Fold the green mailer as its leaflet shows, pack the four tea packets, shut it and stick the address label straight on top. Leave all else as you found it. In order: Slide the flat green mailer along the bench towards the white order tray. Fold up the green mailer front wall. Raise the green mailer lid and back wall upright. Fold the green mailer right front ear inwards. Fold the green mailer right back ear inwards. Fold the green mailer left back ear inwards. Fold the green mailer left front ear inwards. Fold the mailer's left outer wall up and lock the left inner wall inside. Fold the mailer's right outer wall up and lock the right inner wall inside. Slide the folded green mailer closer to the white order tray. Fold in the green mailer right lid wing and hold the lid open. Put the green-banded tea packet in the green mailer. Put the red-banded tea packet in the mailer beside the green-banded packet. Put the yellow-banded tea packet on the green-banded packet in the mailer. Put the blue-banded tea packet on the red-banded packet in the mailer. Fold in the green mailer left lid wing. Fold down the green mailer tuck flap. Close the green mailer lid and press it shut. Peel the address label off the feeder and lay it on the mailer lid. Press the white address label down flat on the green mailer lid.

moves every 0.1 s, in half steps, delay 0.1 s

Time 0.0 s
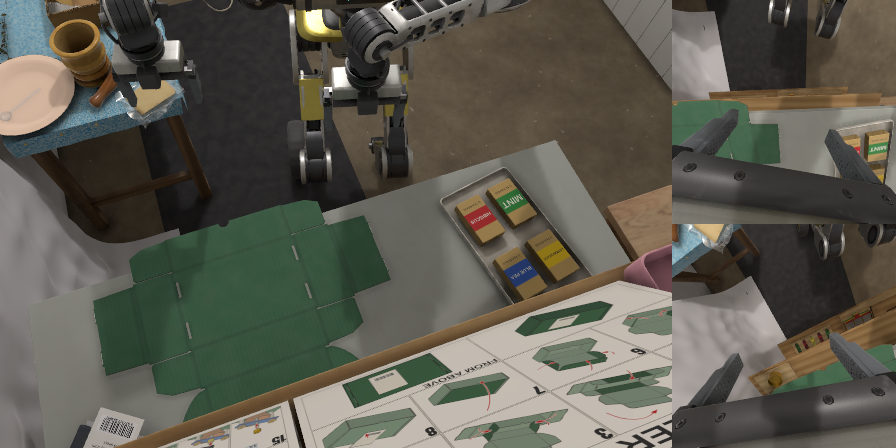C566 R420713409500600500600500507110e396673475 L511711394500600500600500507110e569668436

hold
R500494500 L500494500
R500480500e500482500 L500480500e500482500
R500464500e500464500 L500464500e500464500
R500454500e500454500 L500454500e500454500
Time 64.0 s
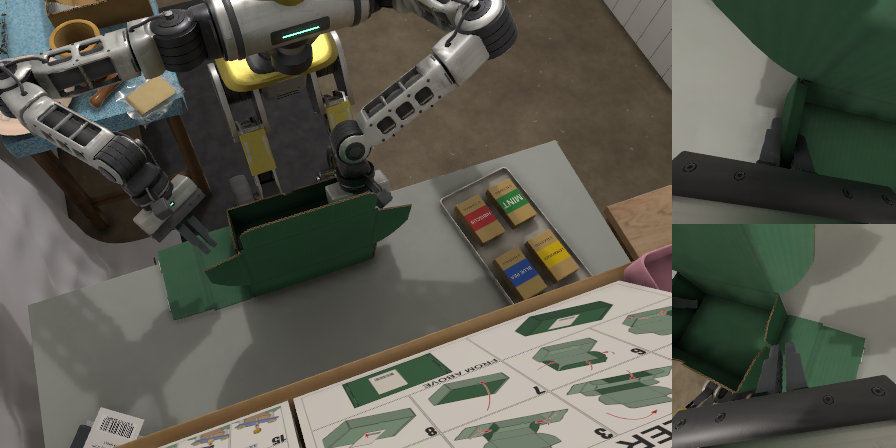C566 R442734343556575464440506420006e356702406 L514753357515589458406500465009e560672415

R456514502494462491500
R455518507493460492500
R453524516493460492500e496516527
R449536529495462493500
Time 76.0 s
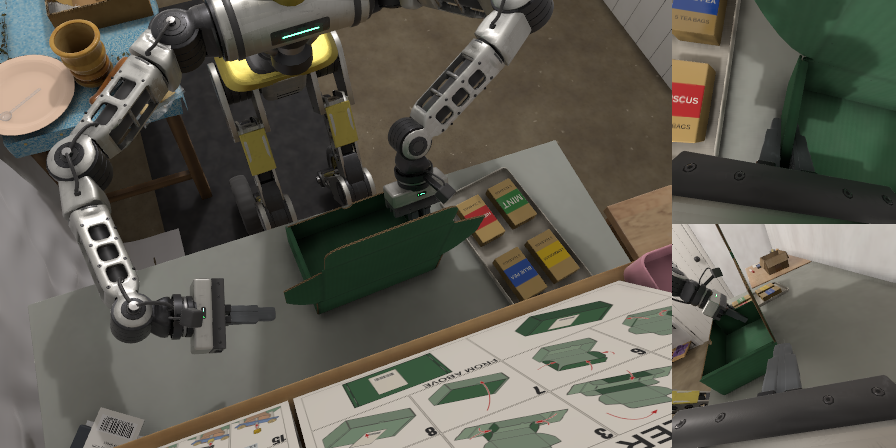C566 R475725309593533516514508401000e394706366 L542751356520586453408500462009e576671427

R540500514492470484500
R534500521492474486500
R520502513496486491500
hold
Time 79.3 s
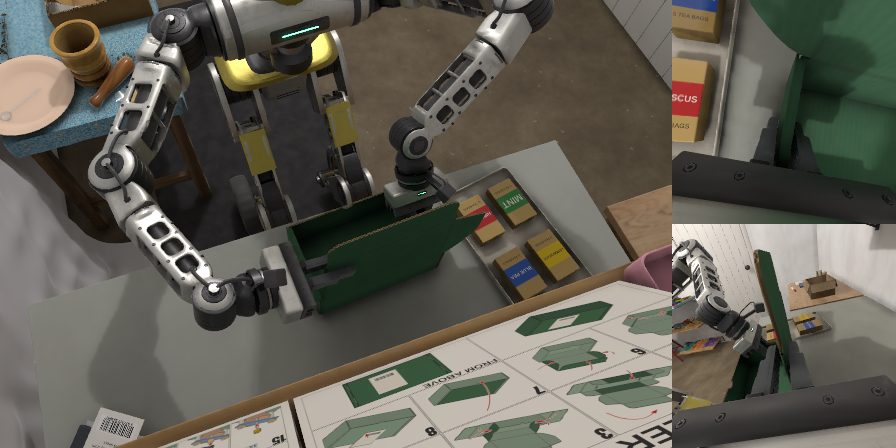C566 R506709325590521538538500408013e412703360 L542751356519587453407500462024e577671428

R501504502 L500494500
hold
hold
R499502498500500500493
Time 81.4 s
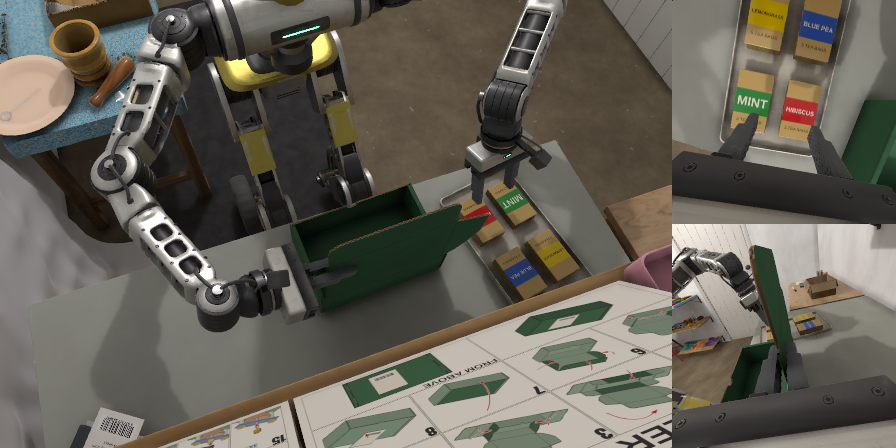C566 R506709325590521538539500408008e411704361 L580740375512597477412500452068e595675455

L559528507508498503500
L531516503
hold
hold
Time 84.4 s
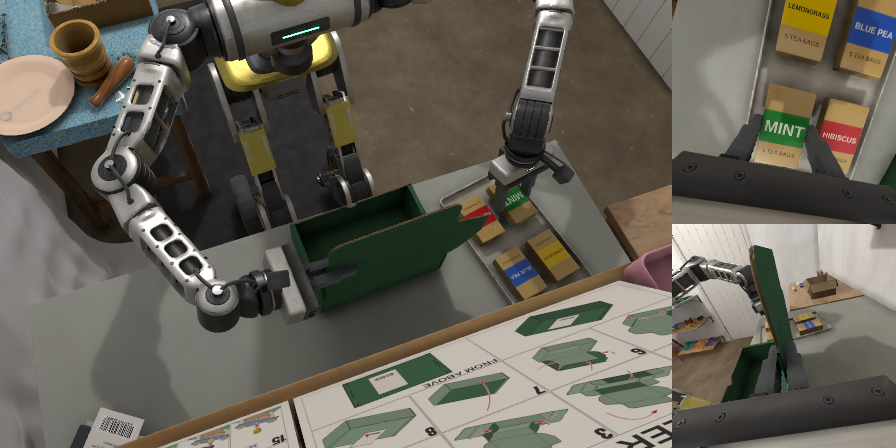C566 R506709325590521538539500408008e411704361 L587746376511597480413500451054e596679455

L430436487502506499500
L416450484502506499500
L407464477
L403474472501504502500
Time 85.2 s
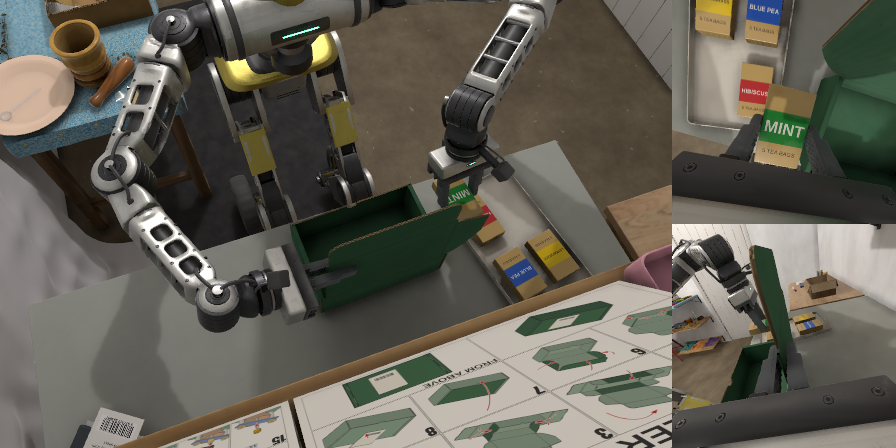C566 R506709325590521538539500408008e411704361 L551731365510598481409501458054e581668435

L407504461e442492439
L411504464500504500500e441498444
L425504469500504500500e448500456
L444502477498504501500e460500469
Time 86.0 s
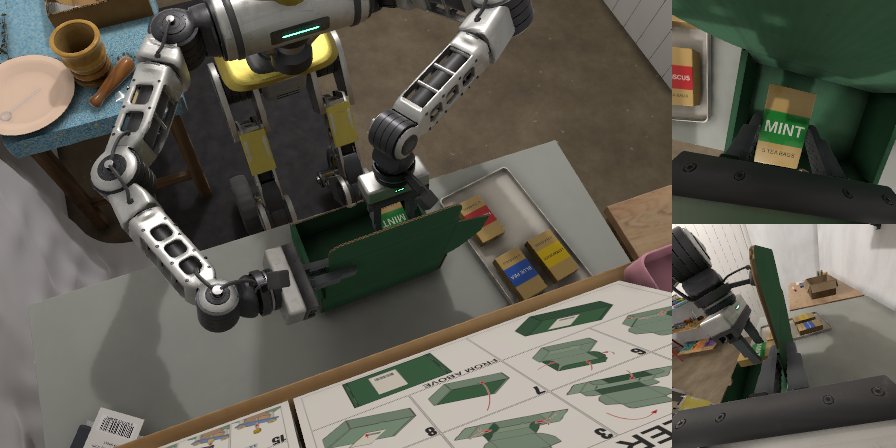C566 R506709325590521538539500408008e411704361 L526732355509597479407500462054e567667421

hold
L502530499
L502560499
L502578499
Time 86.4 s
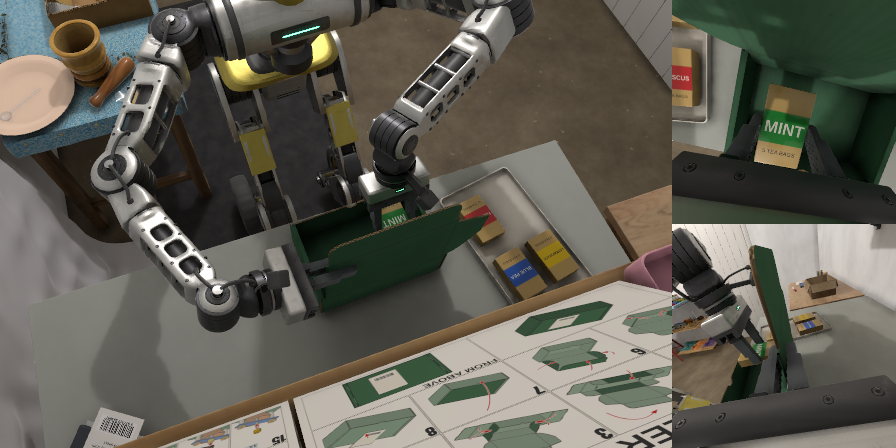C566 R506709325590521538539500408008e411704361 L526734355508597479407500462054e567668421

L499574498
L500566500
L500550500
L500528500
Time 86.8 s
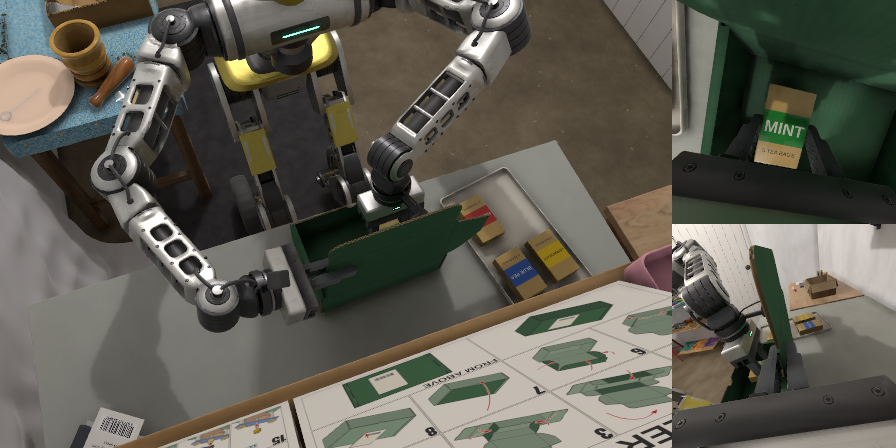C566 R506709325590521538539500408008e411704361 L526751355509597479407500462054e567676417

L500510500500500500511
hold
hold
hold
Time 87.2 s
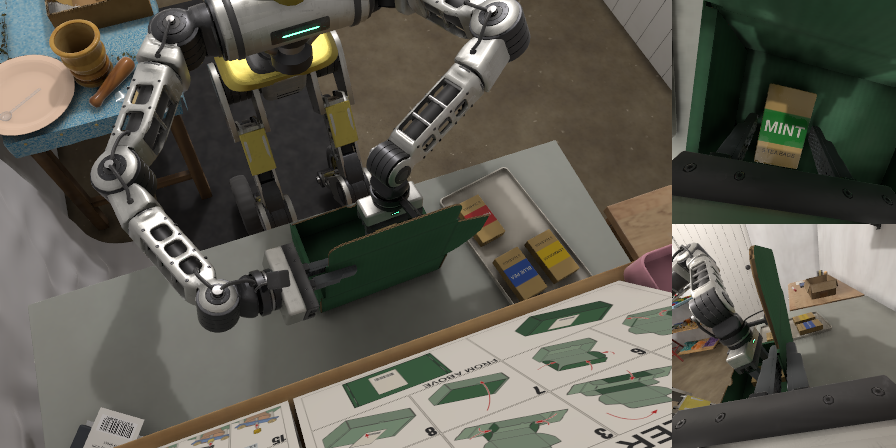C566 R506709325590521538539500408008e411704361 L526753355509597479407500462065e567676417

L500494500
L500470500
L502444499
L507426502
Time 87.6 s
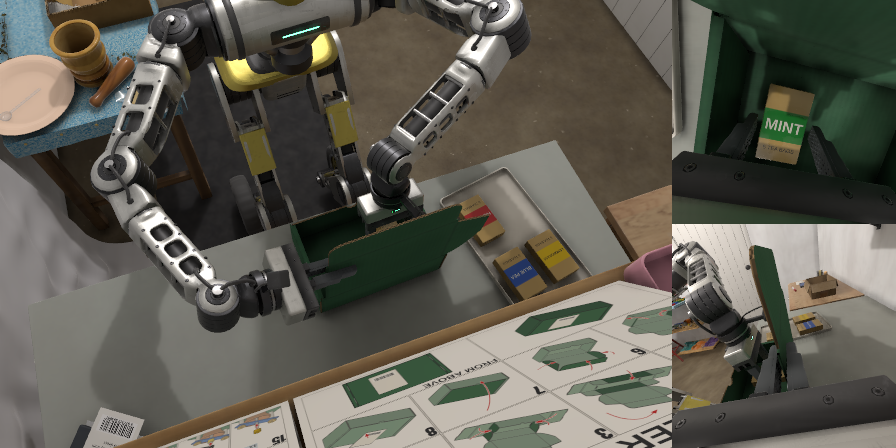C566 R506709325590521538539500408008e411704361 L526747355509597479407500462065e568674418

L517422506
L536436514503498501500
L552458523503496501500e531478540
L571480528500494500500
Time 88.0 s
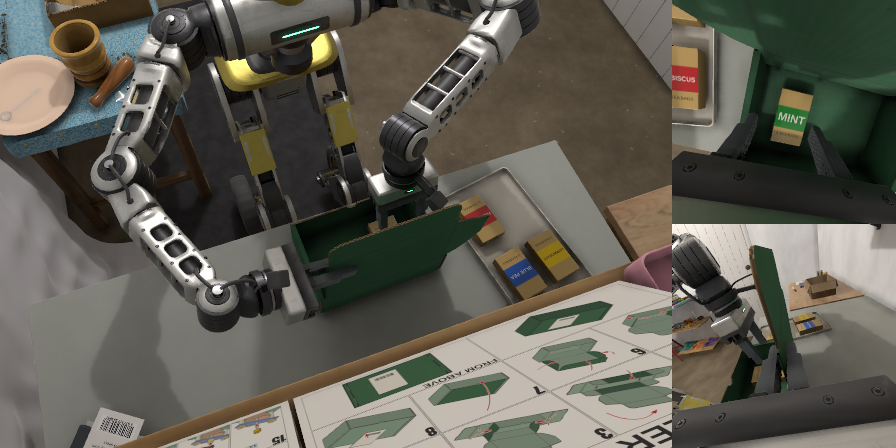C566 R506709325590521538539500408008e411704361 L533734358508598480408500461065e572668425

L586492533499494498503
L596500537500492500500
L595504538500492500500
L591508535502494499500
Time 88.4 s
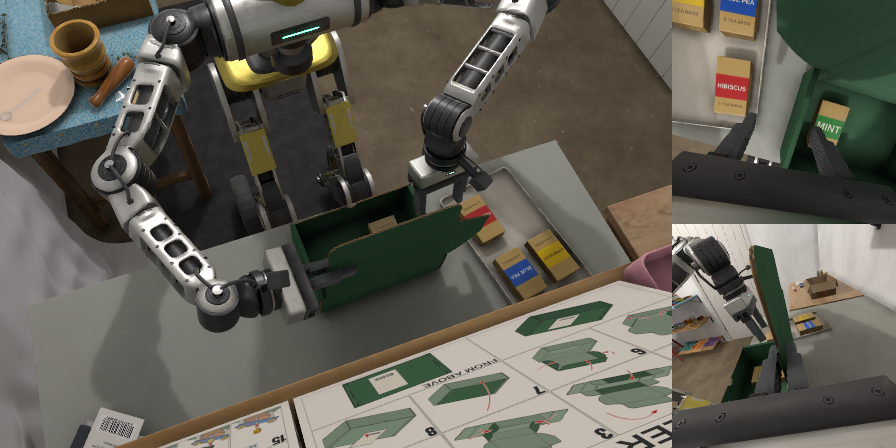C566 R506709325590521538539500408008e411704361 L550732364509597480410500457068e581668434

L586516528502494499500
L573530512500492500500
L559544498500492500500e515518511
L542548486
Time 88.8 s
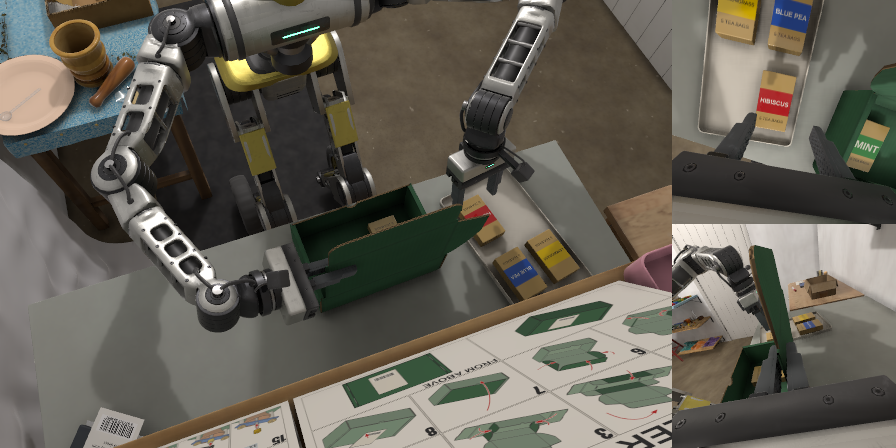C566 R506709325590521538539500408008e411704361 L568739369510598481412500452068e590674445

L525542482500496500500
L510526487
hold
hold
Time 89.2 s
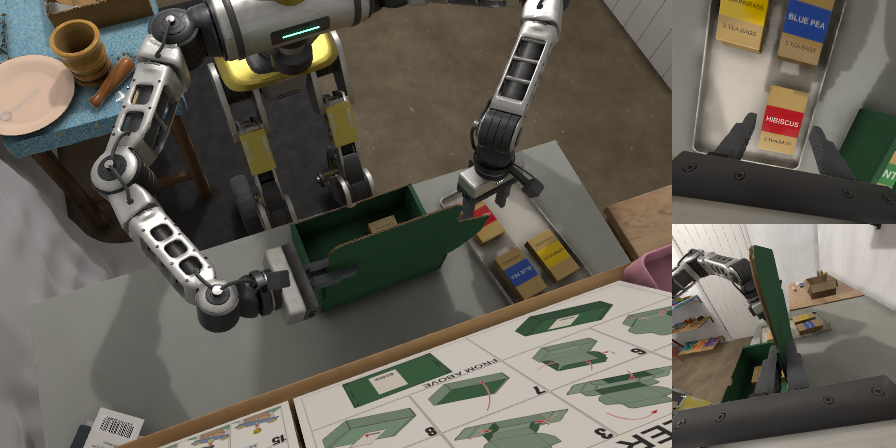C566 R506709325590521538539500408008e411704361 L572744366511598481413500450068e591676443

L500500500
L502504499
L501518497
L501534497
L501540497
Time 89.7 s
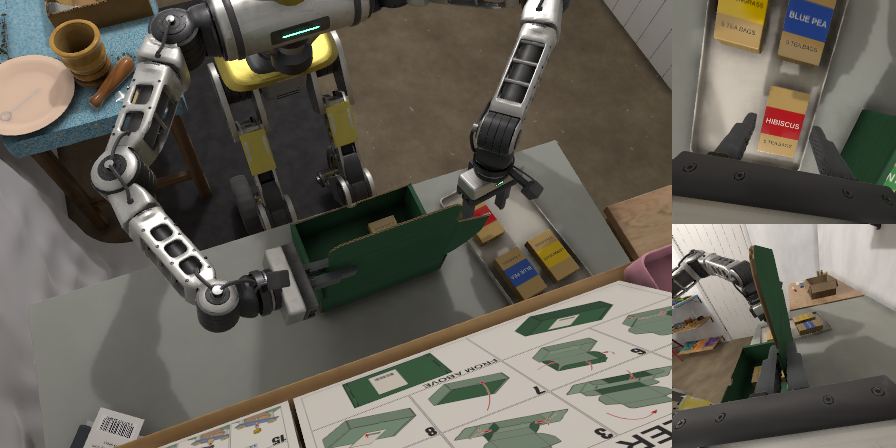C566 R506709325590521538539500408008e411704361 L572748366511598481413500450068e591678442

L501534497
L499520498
hold
hold
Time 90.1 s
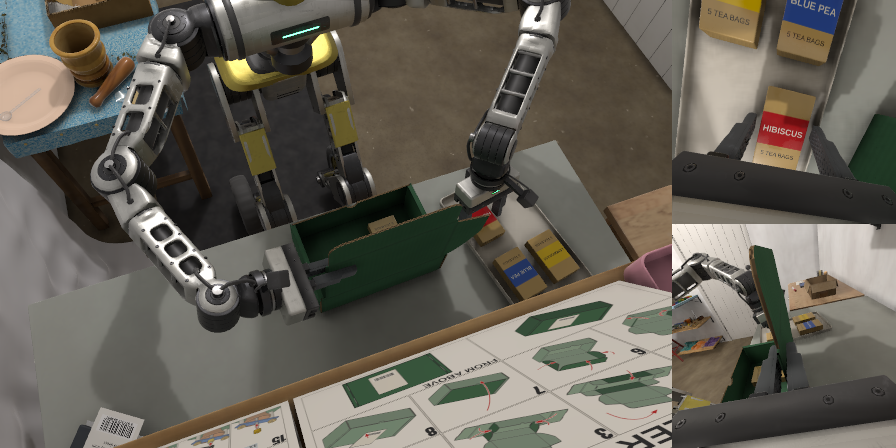C566 R506709325590521538539500408008e411704361 L572753366511598481413500450068e591680441

L500500500500502500497
hold
L500500500500500500497
hold
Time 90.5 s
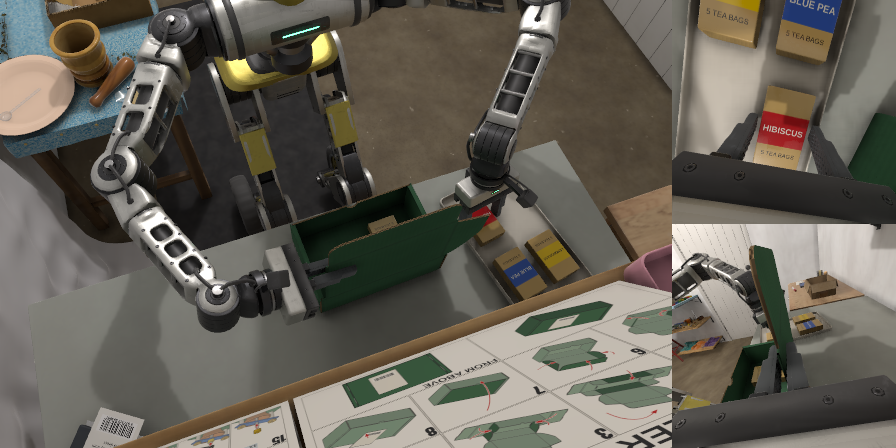C566 R506709325590521538539500408008e411704361 L572753366511598481413500451062e591680441

L502500499500500500497
hold
L500500500500500500497
hold
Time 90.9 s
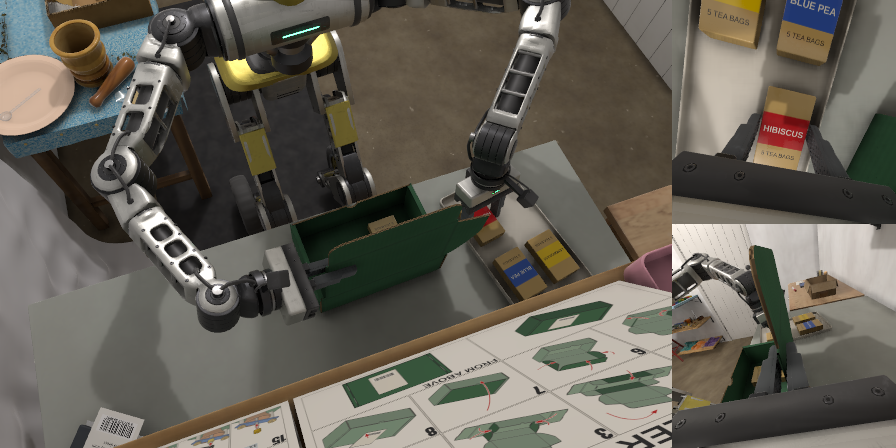C566 R506709325590521538539500408008e411704361 L572753366511598481413500451056e591680441

L500500500500500500497
hold
L500496500
L500476500
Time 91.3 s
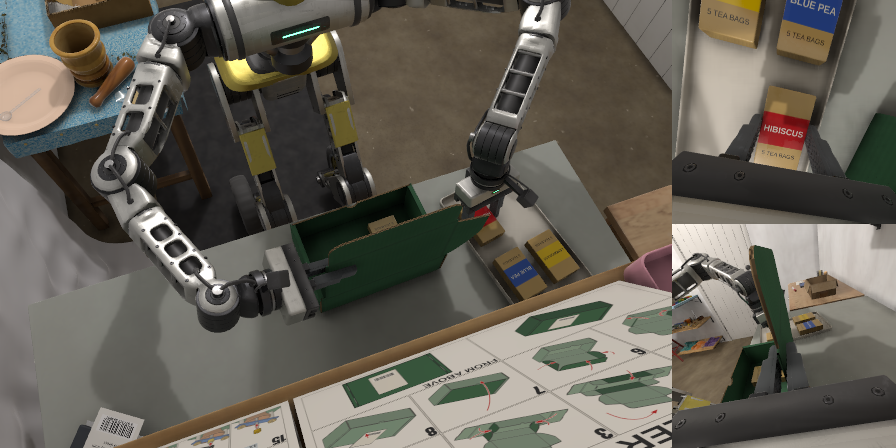C566 R506709325590521538539500408008e411704361 L572752366511598481413500451054e591680441

L497452503500502500497
L493430509
L486420519500504500500
L473428519500506500500e494464517
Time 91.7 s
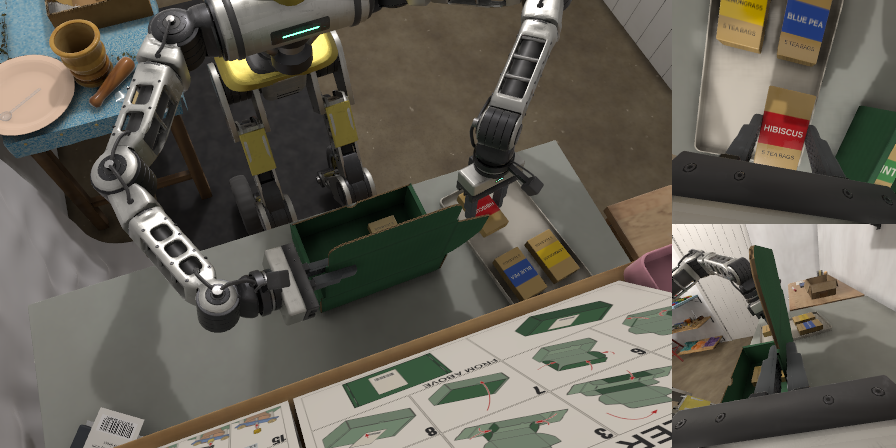C566 R506709325590521538539500408008e411704361 L570739368510598480412500452054e591675445

L460448514
L437470497502504499500
L417484479502504499500
L403496467500504500500
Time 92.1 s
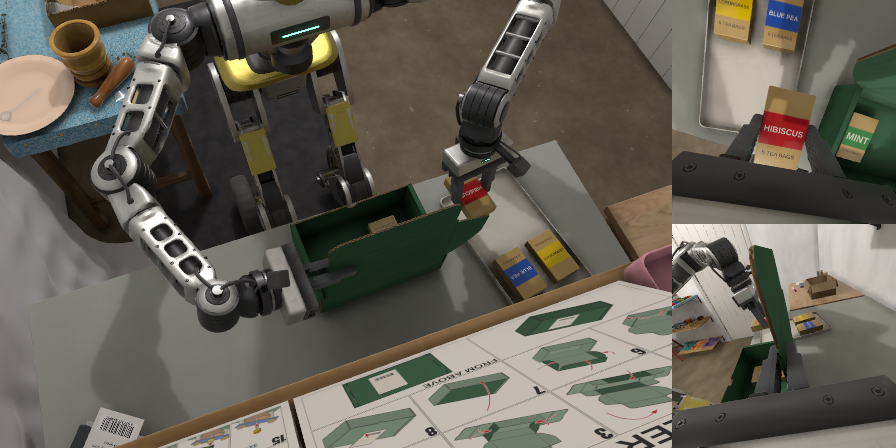C566 R506709325590521538539500408008e411704361 L560731368510598480411500455054e589670444

L400500460500504500500
L400502458500504500500
L398502459500506500500e432490437
L400502460e427492441
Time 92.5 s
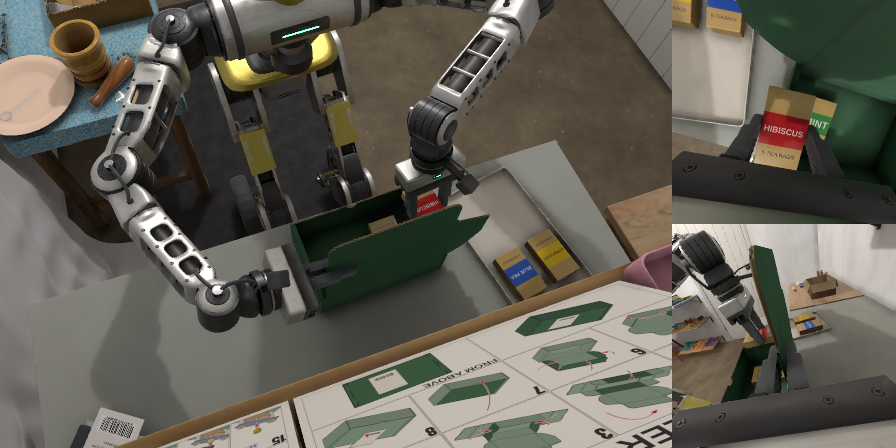C566 R506709325590521538539500408008e411704361 L539731360510598481409501458054e577668430

L400500458498504501500e424498444
L402502459499506503500
L407502461
L424502470500504500500
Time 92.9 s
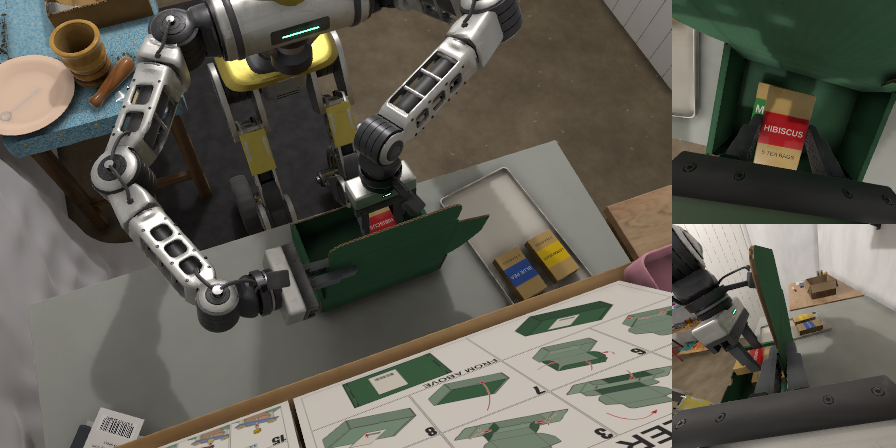C566 R506709325590521538539500408008e411704361 L516731350508598480408500461054e558668416

L442502478
L469500486
hold
hold
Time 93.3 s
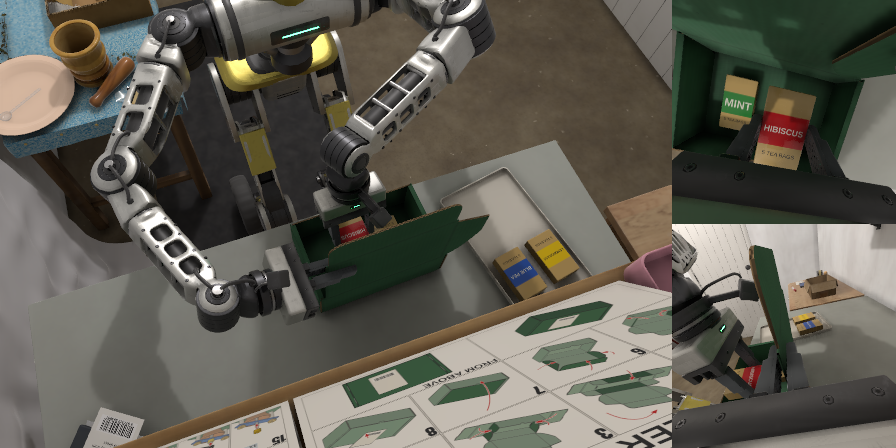C566 R506709325590521538539500408008e411704361 L507732347509598480407500462054e550669412

L502500499
hold
hold
L502530499
L502560499
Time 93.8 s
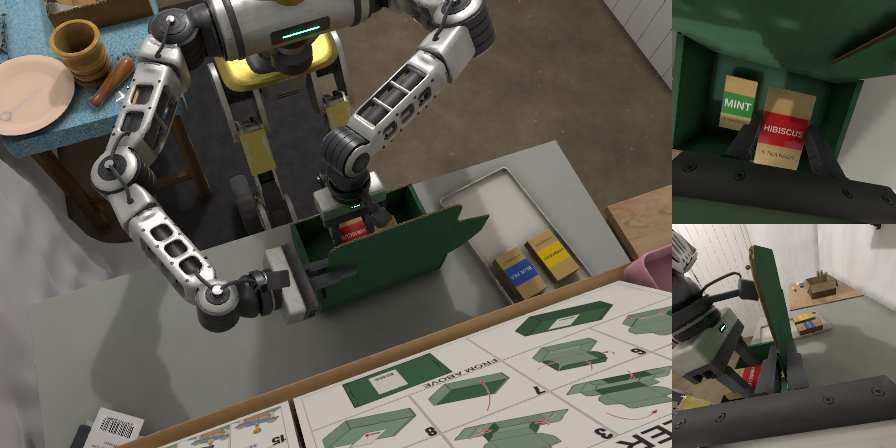C566 R506709325590521538539500408008e411704361 L508732347508598480407500462054e550669412

L500578500
L500576500
L500566500
L500552500
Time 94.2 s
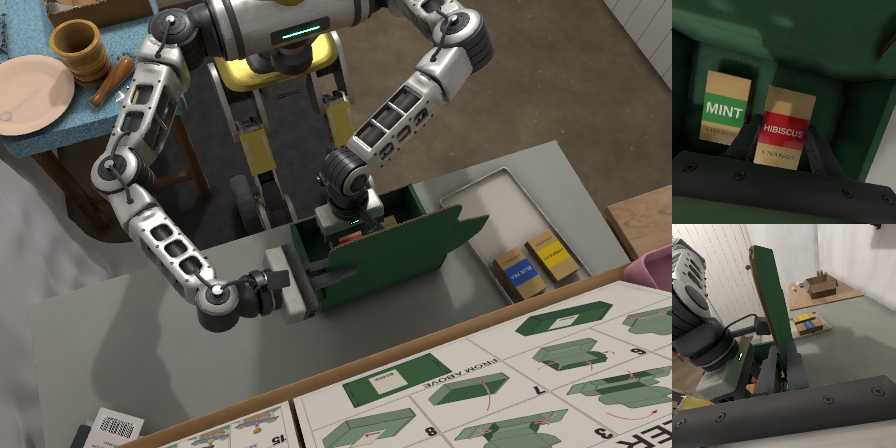C566 R506709325590521538539500408008e411704361 L508749347508598480407500462054e551677409

L500528500
L500510500500502500511
hold
L500500500500500500500
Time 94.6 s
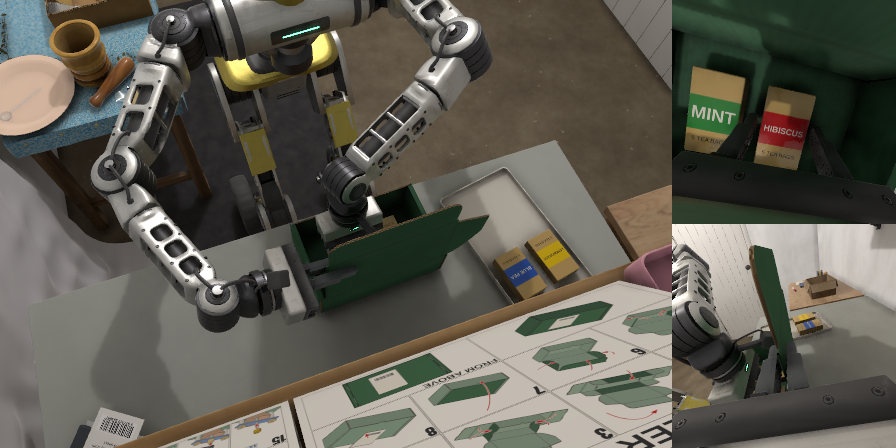C566 R506709325590521538539500408008e411704361 L508753347508598480407500463065e551679408

hold
L500494500
L500470500
L502442499
L510424503
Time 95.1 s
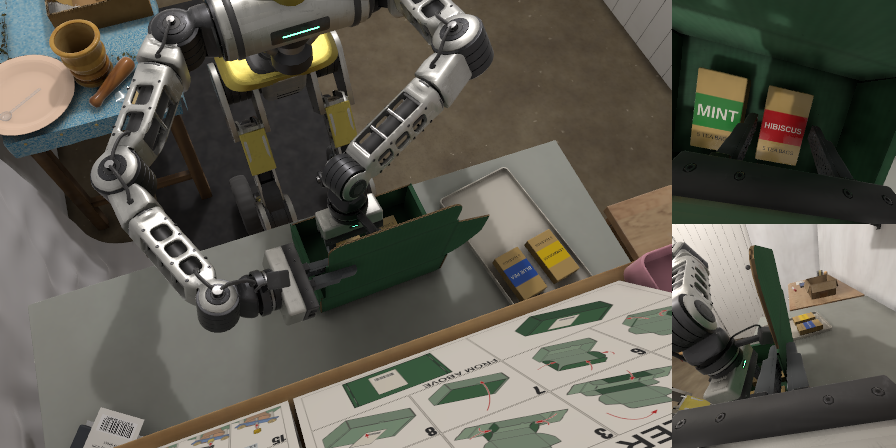C566 R506709325590521538539500408008e411704361 L508749347508598480407500463065e551677409

L523422508
L543438517500498500500
L564460526e550468538
L582482534500496500500
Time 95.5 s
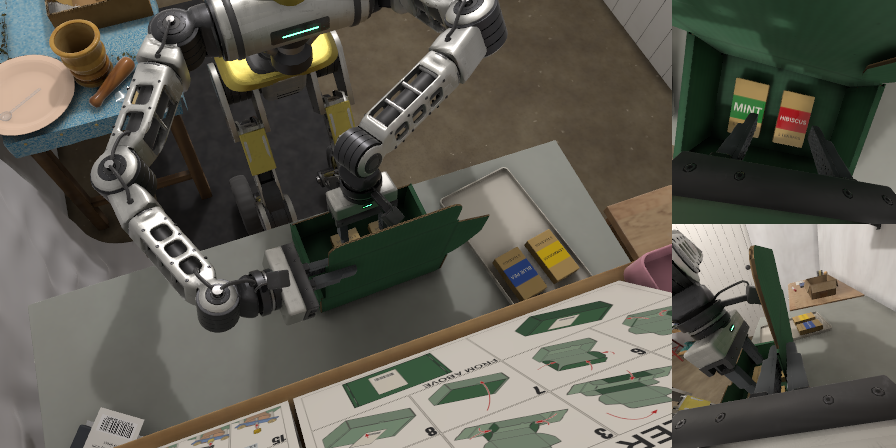C566 R506709325590521538539500408008e411704361 L514734350509597479408500462065e556670413

L595494538500496500500
L602502539502496499500
L602504541502496499500
L600502540500496500500
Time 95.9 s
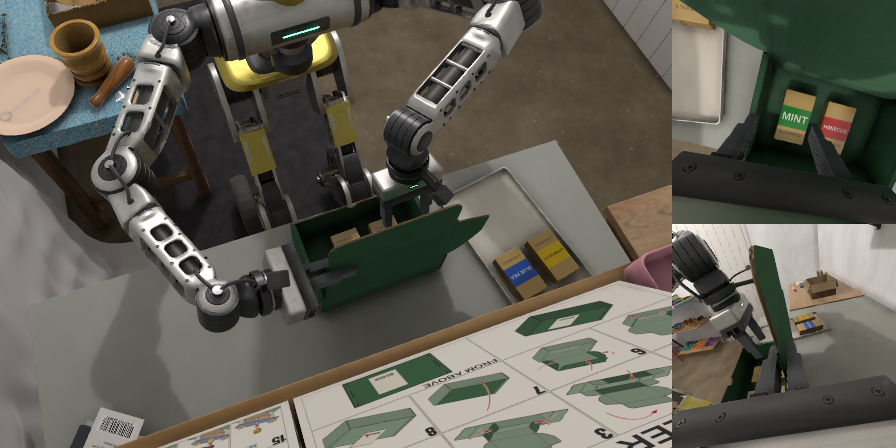C566 R506709325590521538539500408008e411704361 L535733358509598480409500460065e571667424

L602502539500496500500
L602502539502496499500
L602504535502496499503e548512563
L604508519500496500500e540518551
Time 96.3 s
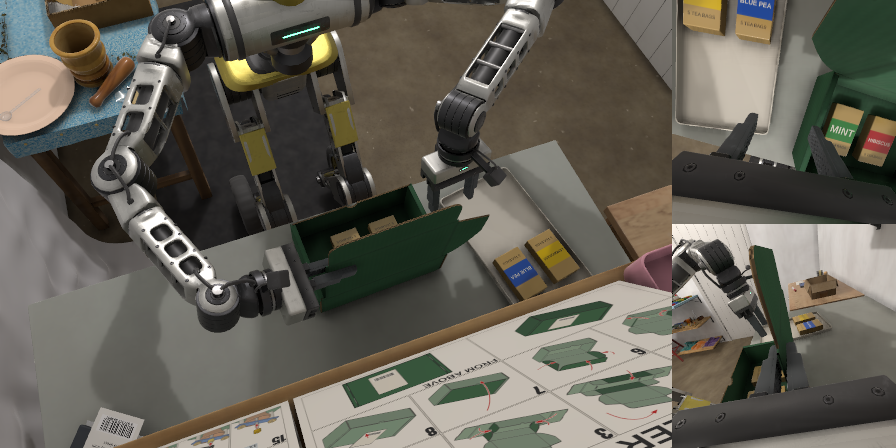C566 R506709325590521538539500408008e411704361 L556733367510598480410500457065e585670438

L604512498500496500500e528520532
L600520476502496499500
L594522454500496500500
L589526443500496500500
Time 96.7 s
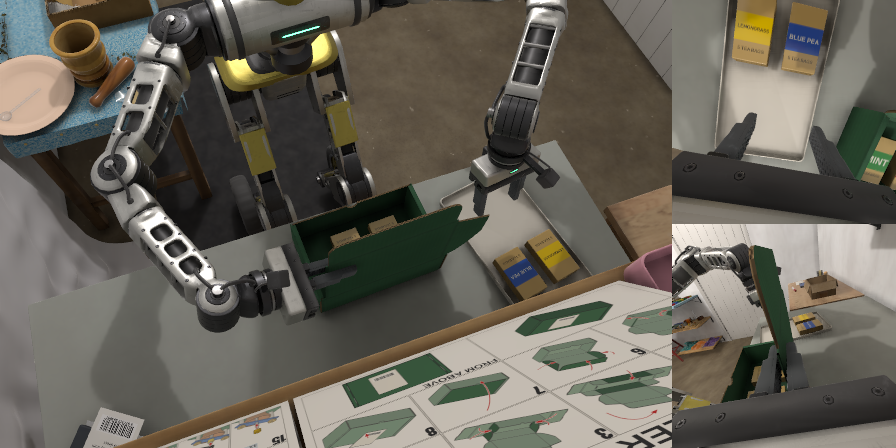C566 R506709325590521538539500408008e411704361 L578736365510598481411500455068e591674446

L588526439499496498500
L583526439499496498500
L579524443499496498500
L564518451
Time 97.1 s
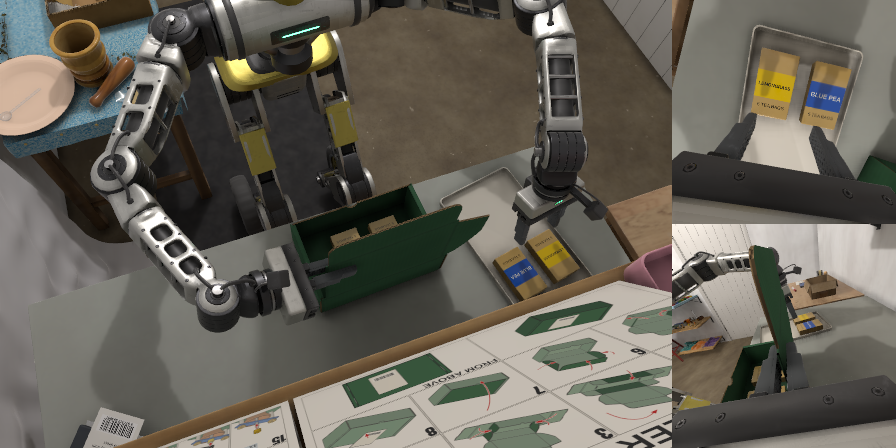C566 R506709325590521538539500408008e411704361 L597742353510598481412500452068e589681437

L547514462497498499500
L524508480
hold
L499498496500500500500
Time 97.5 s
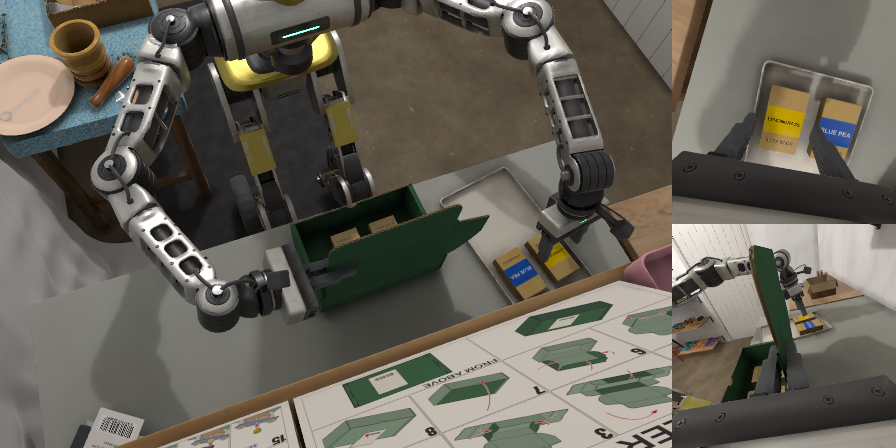C566 R506709325590521538539500408008e411704361 L605744347511598481413500451068e584686428

hold
hold
hold
hold
L502518499
